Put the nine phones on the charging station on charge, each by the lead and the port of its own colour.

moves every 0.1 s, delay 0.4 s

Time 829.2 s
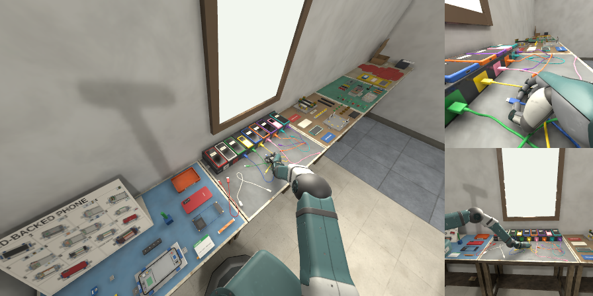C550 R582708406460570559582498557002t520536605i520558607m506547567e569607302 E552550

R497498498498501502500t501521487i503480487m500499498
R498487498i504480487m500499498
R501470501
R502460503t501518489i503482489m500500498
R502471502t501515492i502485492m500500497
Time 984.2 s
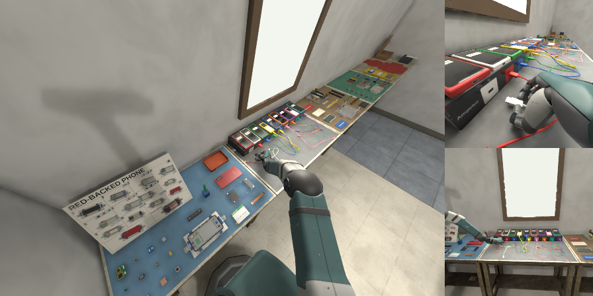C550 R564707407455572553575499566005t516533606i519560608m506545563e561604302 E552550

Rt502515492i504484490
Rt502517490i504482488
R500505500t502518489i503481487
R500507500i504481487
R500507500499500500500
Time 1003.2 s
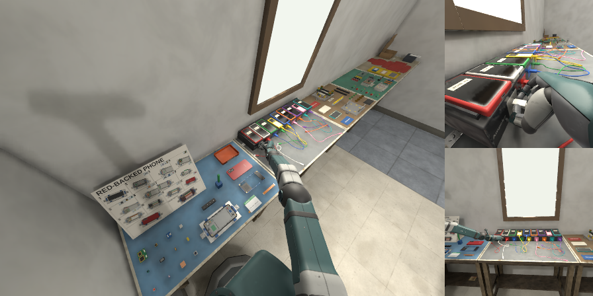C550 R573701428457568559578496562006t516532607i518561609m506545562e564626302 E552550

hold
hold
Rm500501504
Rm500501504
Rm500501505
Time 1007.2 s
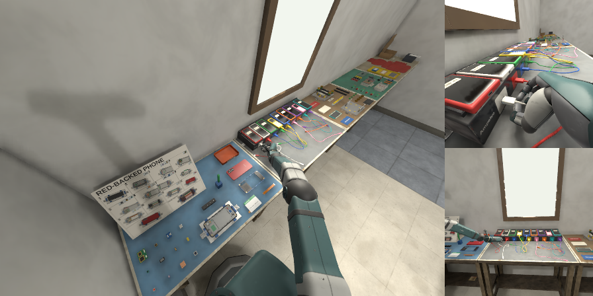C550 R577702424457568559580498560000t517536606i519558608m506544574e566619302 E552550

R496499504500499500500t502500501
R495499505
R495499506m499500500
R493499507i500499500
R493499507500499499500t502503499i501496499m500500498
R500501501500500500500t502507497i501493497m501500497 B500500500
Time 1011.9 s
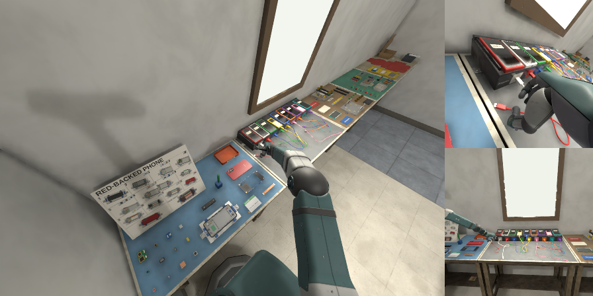C550 R569698407478597511542499591010t517530606i518565607m506543574e562599301 E552550

R497512501500499500500t500498501i500501501m500501501
R498510500
R499508500i499502501
R500504500500500500500
hold
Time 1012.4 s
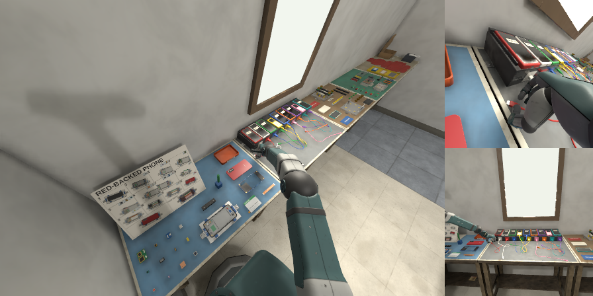C550 R563707408481598507535500593007t518532606i518562607m506543574e560607302 E552550

hold
R501502500t500504500i501495500
R501504500
R500505499t500504500
R500506499i500495500
R500507500
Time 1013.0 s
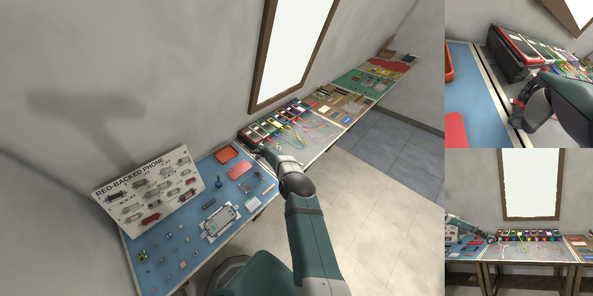C550 R563708409481598508535500594008t518531606i518563608m506544574e560609303 E552550

R500508499t500499500i499500500
Rt500502499i500498499m500500499
Rt500505498i501495497m500500497
Rt500507498i501493497
Rm500500497
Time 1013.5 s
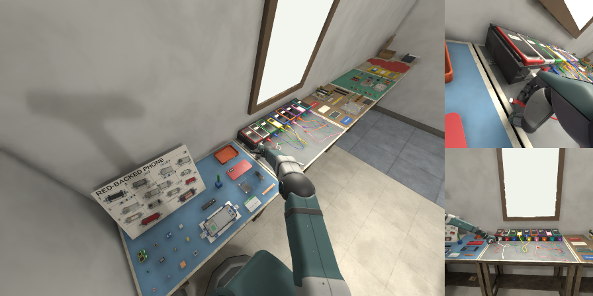C550 R564708409481598508535499594003t518533606i518558607m506544574e560610303 E552550

Rt500506498i501492497m500500497
Rm500500497
hold
R500501500500501501500t500507498m500500497
R501502499500503502500
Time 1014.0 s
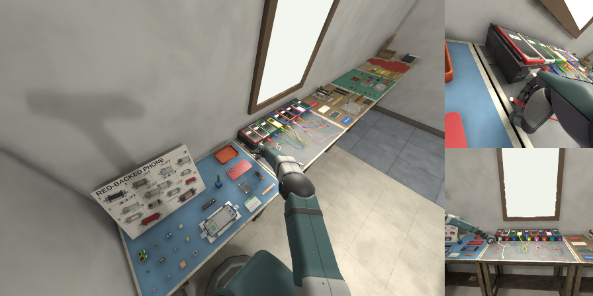C550 R564708409481598508535499594002t518535605i518558607m506544570e560610303 E552550

R502502499501505504500
R503501498501506505500t500507497m500500497
R503499499501506504500
R502499499
R500499500501501501500t499505497i501494497m500501498
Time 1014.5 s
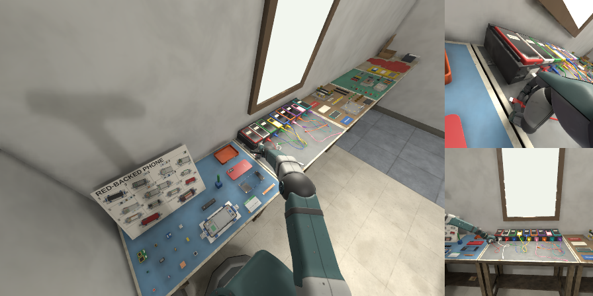C550 R564708409479597510539499592002t519534606i518558607m506544567e560609303 E552550

R500499500t499502499i500496499
hold
Ri501497498
R501500500501504503500m500500501
R503500499504509507500
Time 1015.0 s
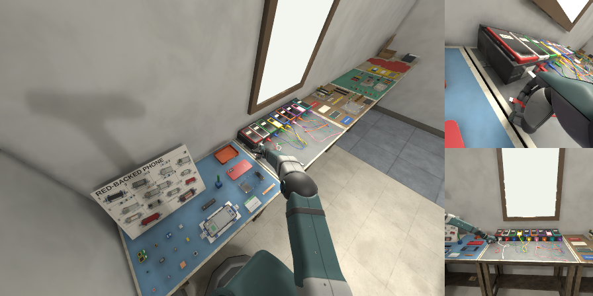C550 R564708408475596512544500590002t518534606i518558608m506545563e560608302 E552550

R504499499506512509500
R504499499507513510500
R504500499507512510500
R505500498508512510500
R505500498509511510500
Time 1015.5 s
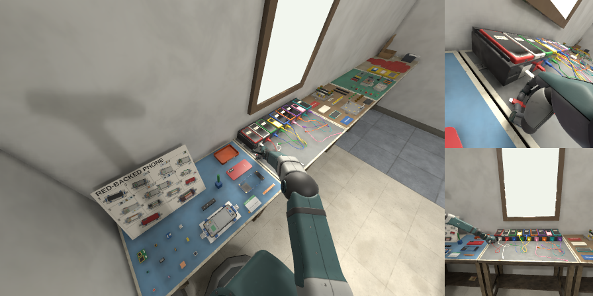C550 R565707409468592522555499584002t518534606i519558608m506545564e561606302 E552550

R505500499510511510500
R505500499510510510500
R505500499511510510500
R505502499512509510500
R505504499512508510500
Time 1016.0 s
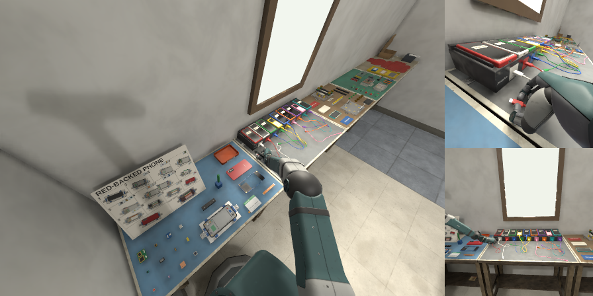C550 R567707409459580543571499571002t518534606i519558607m506545564e562605302 E552550

R504504500508506507500
R502502500504502503500t500503499i500496499
hold
Rt501504498m500500499
Rt501505497i501494497
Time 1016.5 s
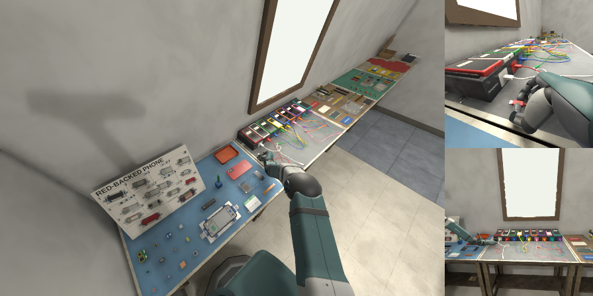C550 R569707409455565561580499560002t518534606i519558607m506545564e563608302 E552550

R500502500t501510496i502491495m500500501
R500505500t502515492i503486491m500500501
Rt502518490i504484489
R500505500i503483489m500500499
hold
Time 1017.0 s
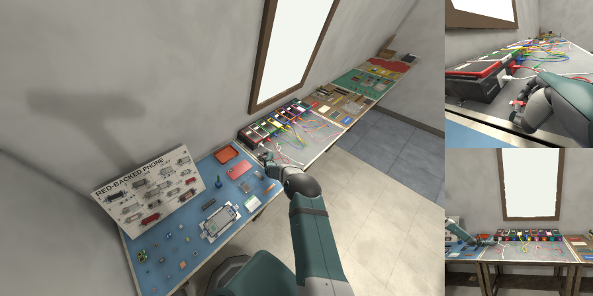C550 R569707409455564562580498560002t518534606i518557608m506545563e563609302 E552550

hold
R500497500499500500500
R499492500498499499500
R500483500498499499500t501515491i503486491
R501475499498500499500t500511494i501489494m500501499
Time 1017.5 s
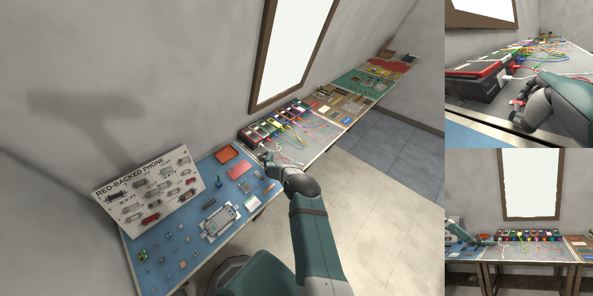C550 R569707410455565562580498560002t519535606i519557608m506545563e564609302 E552550

R505469502t500507496i502493496
R508470506m500500499
R513479513500502500500
R515490518t500507497m500499500
R511497514
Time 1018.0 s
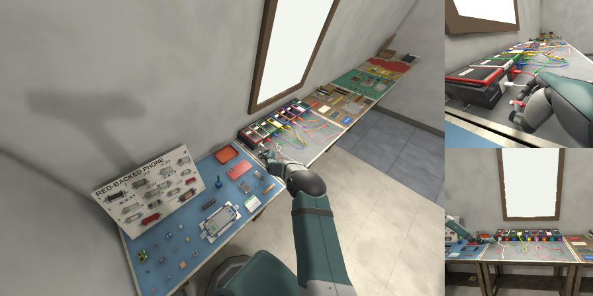C550 R570698409456567560579499561002t518534606i518557608m506546562e564600301 E552550

R505499505
hold
hold
hold
hold
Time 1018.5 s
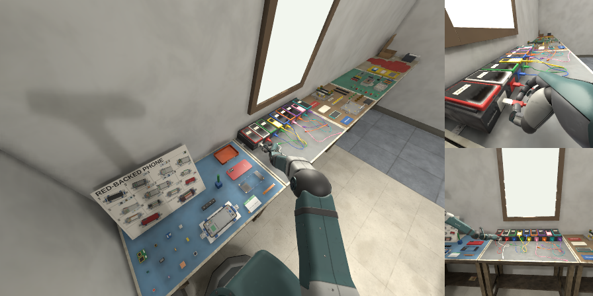C550 R575692415457567560581499559002t518534606i520557608m506545562e565600300 E552550

hold
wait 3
R495499507497499501500
R491498515494498501500
R489497518492498501500
R490497517492498500500
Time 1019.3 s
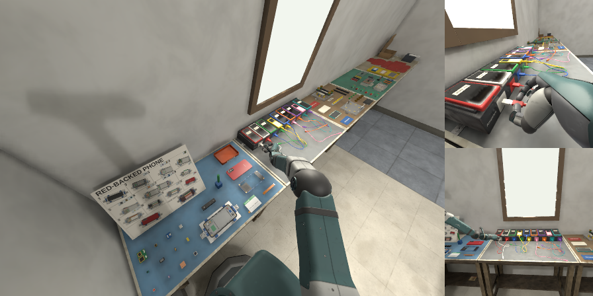C550 R575692415457567560581499559002t518535606i520557608m506545562e565600301 E552550

R494498510
hold
R500500500500500500500
hold
Rt502507496m500500501
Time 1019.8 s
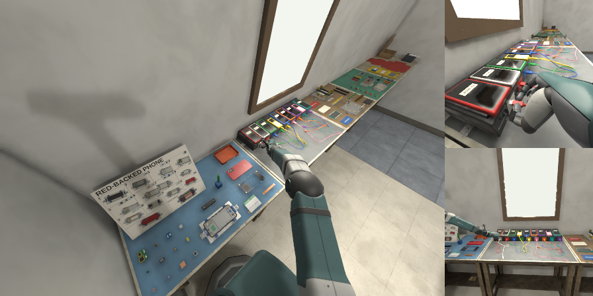C550 R571692422454573551579506562002t518535606i520557608m506545562e563607302 E552550

R499499502t502508496
R498499503499499500500
R497500503
R497500503499500500500
R498499502
R499499501499500501500
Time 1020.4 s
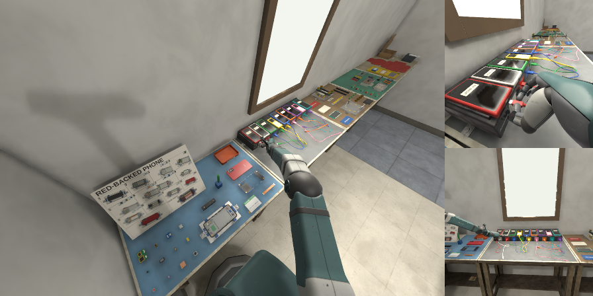C550 R570691423454573551578506562002t519534606i520557608m506545563e563608302 E552550

R499499500
R499499501500501501500t501509496i500492496
Rt502511495i501490495
R499500501t502509496i501492496
Rt502511494i502490494
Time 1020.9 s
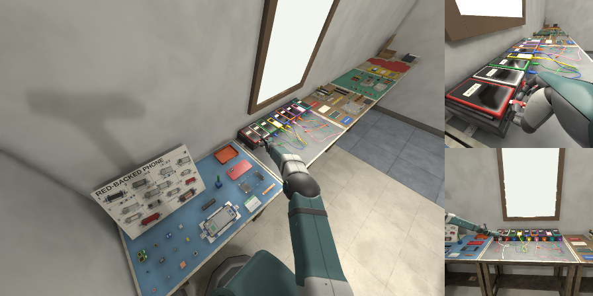C550 R569691424454574549578508562002t518534606i520557608m506545563e563609302 E552550

Rt502512493i501488493
R500500501t502514492i502487492
Rt503516491i503486491
Rt503518490i503484490
R500500501499500500500t503520488i504482488
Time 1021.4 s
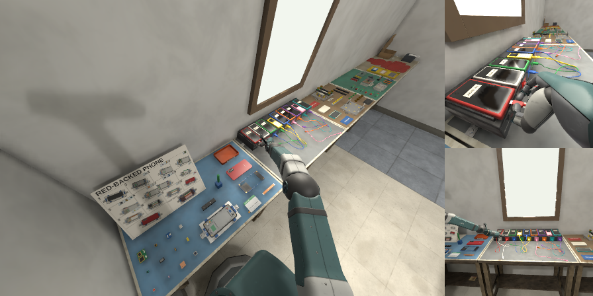C550 R569691424453573550579509561002t518535606i519557608m506545563e562609302 E552550

R499500501t504523485i505480485
R498500502i504479485
R498500502t504524484
R498500503500499499500
hold
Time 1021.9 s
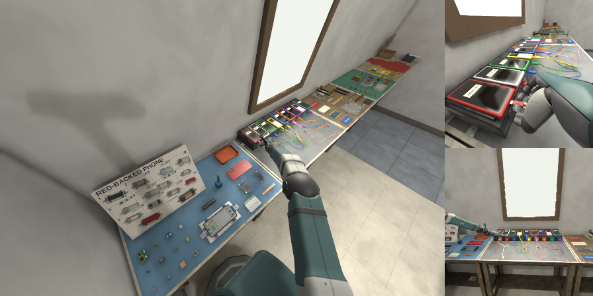C550 R569691424453573549579509561002t518535606i519557608m506545563e562609302 E552550

R498500502
Ri505478484
hold
hold
R499500502
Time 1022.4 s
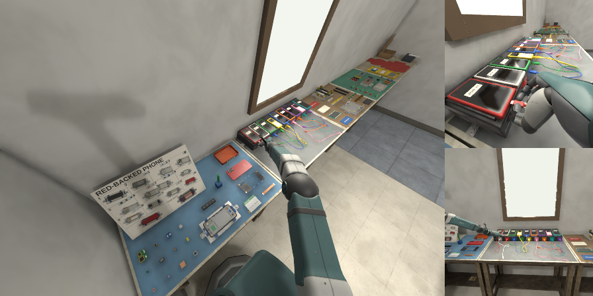C550 R568691425453574549578509562001t517535606i519557608m506545563e562610303 E552550

R498500503
R497500504
R496500505
R496500505500500500500
hold
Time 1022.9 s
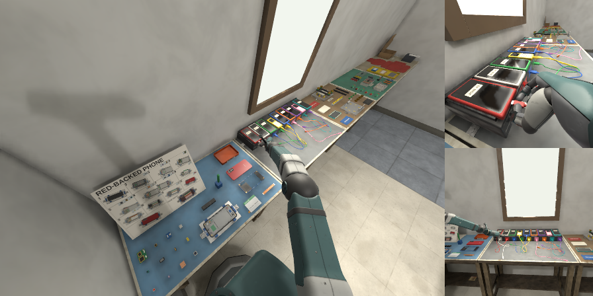C550 R568691425453574549578509562001t516535606i518557608m506545563e562610303 E552550

hold
hold
R499500502500500500500
Rt507524484i506476481
R500500501t507526483i506475480
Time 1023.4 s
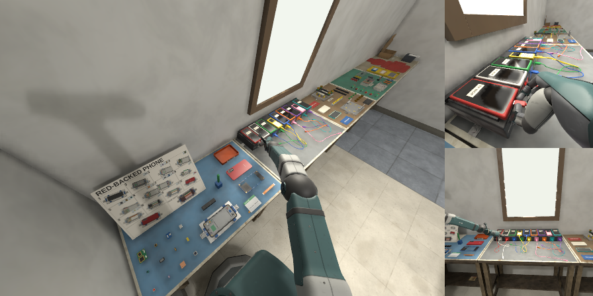C550 R567691426453574549578509562001t516536606i518558609m506545563e562611303 E552550

R500500500t505519489i504481487
Rt501506497i501494497
Rt500498500i500501500
Rt499496500i499503500
Rt500494501i499507500
Rt501491501i499509499m500499505
Rt501496501i499506499m500500506
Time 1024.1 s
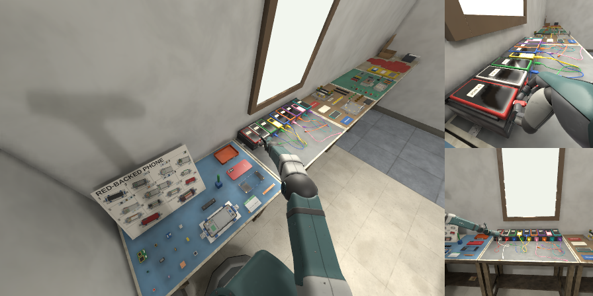C550 R567691425453573549578509562001t516535605i518558609m506545563e562611302 E552550

Rt501499500i500502499m500500506
Rt501501500m500500506
Rm500499505
Ri500499500m500499504
hold
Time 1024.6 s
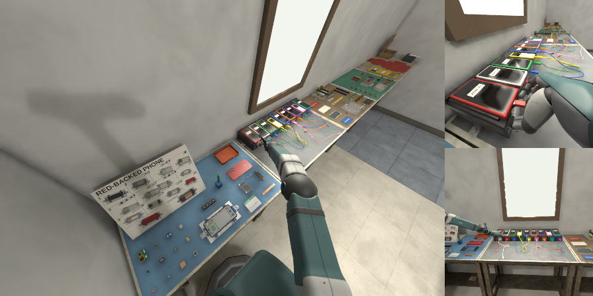C550 R567691425453574549578509562013t517528607i517567608m506544568e562611302 E552550

Rm500500502
hold
hold
Rm500501501
R501500499501500500500t500499500i500501500
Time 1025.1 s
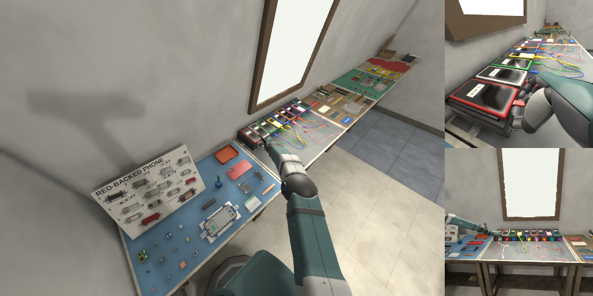C550 R568691425453574549578509562011t517528606i517566608m506543574e562611302 E552550

R505502495504500499500m500501501
R508503490506500497500
R509503488507499496500
R507503489506499496500
R503502494504500498500
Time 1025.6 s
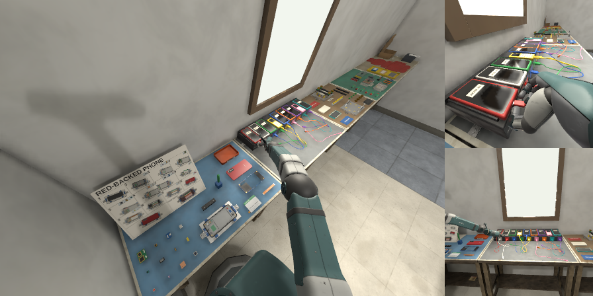C550 R569692424454572551578506562013t517528606i517567608m506544575e562610302 E552550

R501501498m500500499
hold
Rt500505500i500495500
hold
Ri501495500
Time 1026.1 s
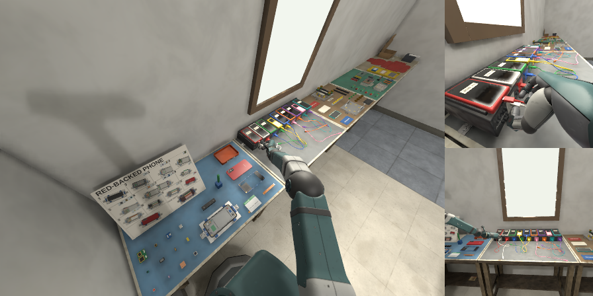C550 R571693421456570556578498563013t517527606i517567608m506544575e564605302 E552550

Ri501494500
Ri501494500
Rt500501500
Rt500503500
Rt500504500
hold
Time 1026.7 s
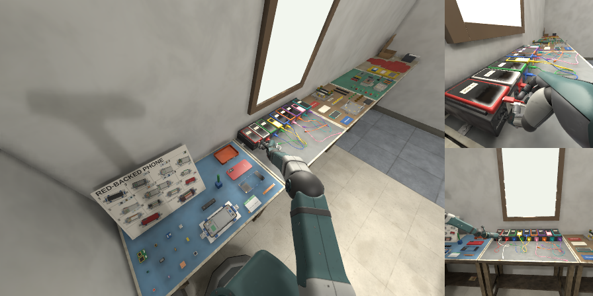C550 R571693421456570556578498563004t517533606i518559608m506544574e564606302 E552550

Rt500500499i500497499
Rt500499500i500499500
Rt500500499i500498499
Rt500500501i500501500
Rt500502500
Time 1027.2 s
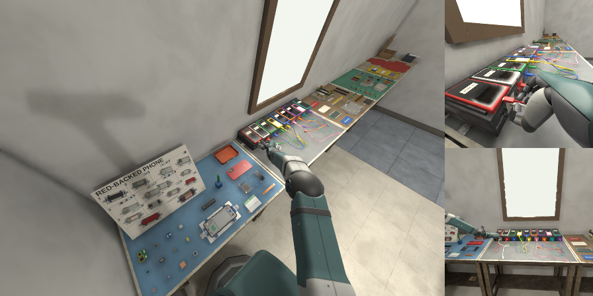C550 R571693421456570556578498563000t517536607i519557608m506544574e564606302 E552550

hold
hold
R499499501
R498498502499499500500
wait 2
Ri500499500
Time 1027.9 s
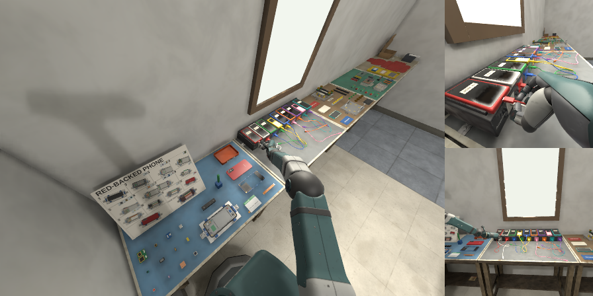C550 R571693421456570556578498563000t517537606i519557608m506544574e564606302 E552550

Rt501500501
hold
R498499501
R497499503
R497499504501499500500
R496500504t502500500i500500499
R495500505
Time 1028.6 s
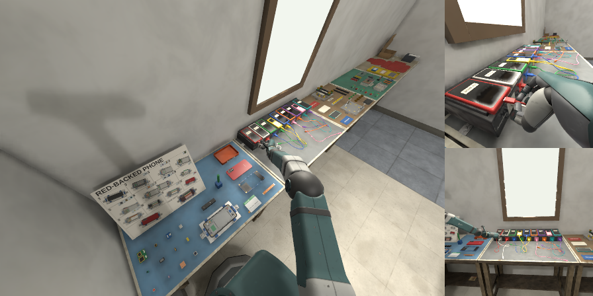C550 R571692421456571555577499563000t517538606i519557608m506544574e563606302 E552550

hold
R495499505t502500500i500499500
Rt502505498i501495499m500500498
R499500501500500500500t502510495i502491496m500500497 B500500500
Rt502513493i502488494m500500497
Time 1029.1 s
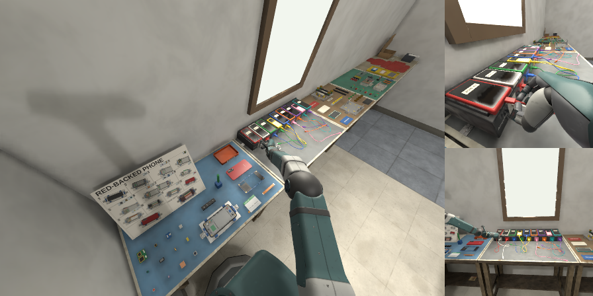C550 R570692422456571555577498564000t517538605i519556606m506544574e563606302 E552550

Rt502512493m500500497
R499500501t502511494i501491496m500500497
R498500501500499499500i501490495m500500497
Ri501489494m500500497
R500500500500500500500t503510495i502491496m500500497
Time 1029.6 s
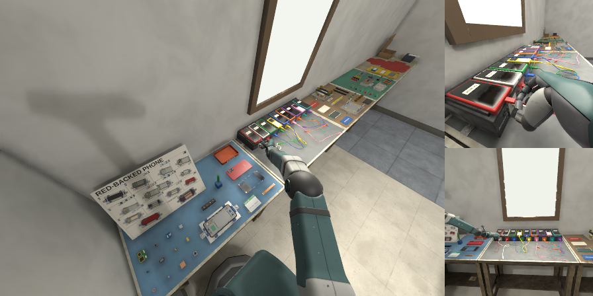C550 R570692422456570556577499563000t518542604i521552604m506544571e563606302 E552550

Rt502506497i501495498m500500497
Rt501502500i500498500m500500497
Rt501499501i500501501m500500497
Ri500501501m500501500
Rt502497501i500503501m500500502
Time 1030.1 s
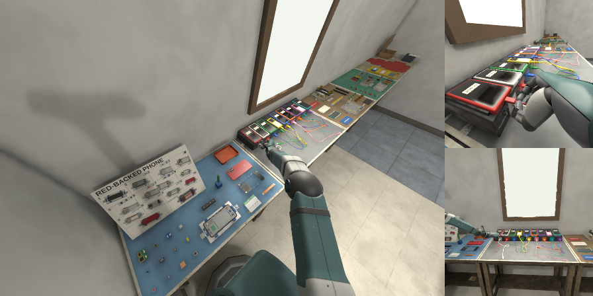C550 R570692421456570556577498563000t517541605i519553606m506544566e563606302 E552550

Rt501493502i499508501m500500506
Rt500490501i498511500m500500506
Rt500490502i498510501m500500506
Rt500491501m500500505
Rt501497500i500502500m500500502
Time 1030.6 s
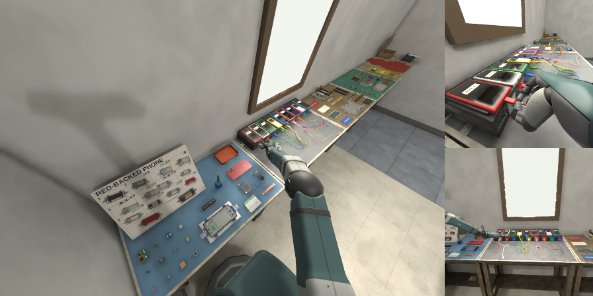C550 R570692421456570556577498563000t517538606i519555607m506544565e563606302 E552550

Rt500500499m500500503
Rm500500502
R504497495
R508492490500501499500
R512485488499501499500
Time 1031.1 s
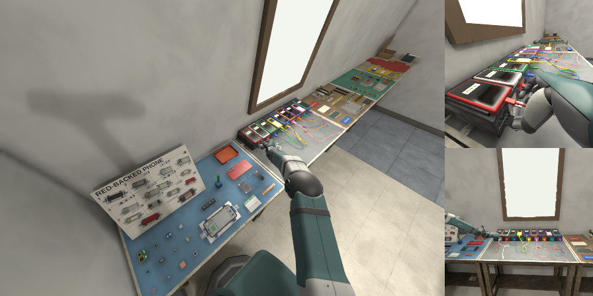C550 R570692422456570556577498563013t518528607i518566608m506544573e563606302 E552550

R514481487498501498500
R518475488495499496500
R522471489492498494500
R526475493489496492500
R528484496488494490500
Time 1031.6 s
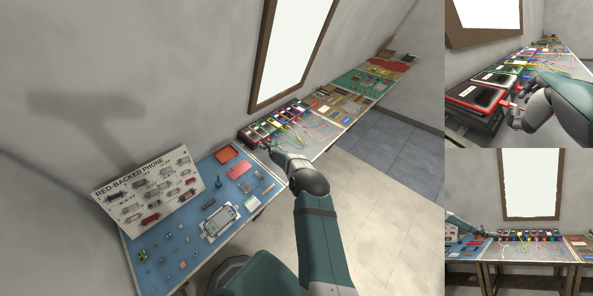C550 R575687417458572555578498562012t517528607i518566608m506544574e565597300 E552550

R528491500488493489500
R527494502489492490500
R526495502489491490500
R524496501490490490500
R516497500494493493500
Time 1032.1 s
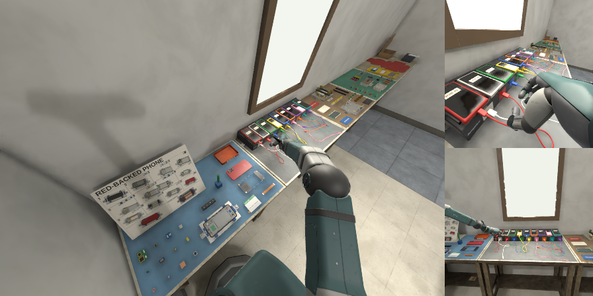C550 R588677413466586538572498569012t517528607i518566608m506544574e570590297 E552550

hold
hold
hold
hold
hold
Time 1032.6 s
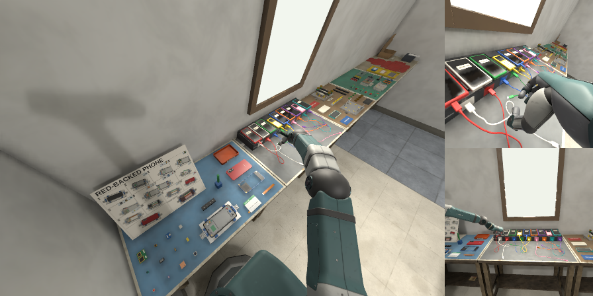C550 R597676413475594522563499578012t517528607i518566608m506544574e573595298 E552550

B502500501
B511500501
B524500501
B537500501
B548500501
B557500501
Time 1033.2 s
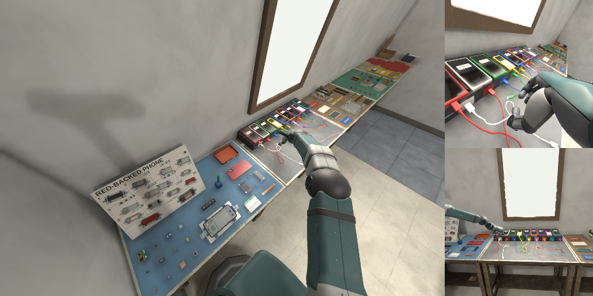C550 R598675413475594522563498577012t517528607i518566608m506544574e574595298 E552550

B562500501
B565500502
B565500502
R500500500 B562500502
B556500501
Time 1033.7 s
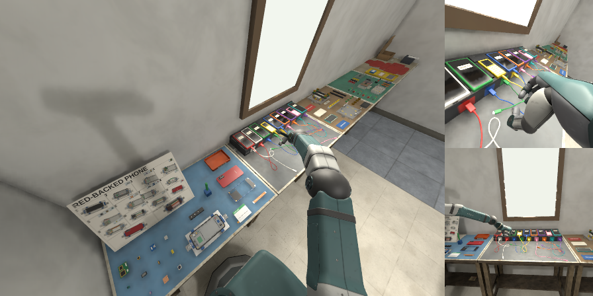C550 R598676413475594522563499577012t517528607i518566608m506544574e571595295 E552550

B547500501
B535500501
B523500501
B510500500
hold
